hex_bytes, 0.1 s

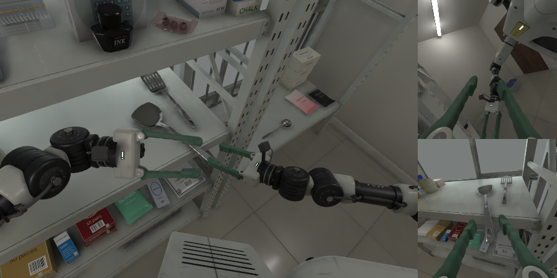R 132 655 447, -78 34 53, 56 -1 83, 56. L 36 424 278, 99 -12 -5, 5 71 -70, 49. Camera 699, 12 78 61, 99 -15 0

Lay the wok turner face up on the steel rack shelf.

7E77FB7DC8047F980C8D68008008008008008009A9
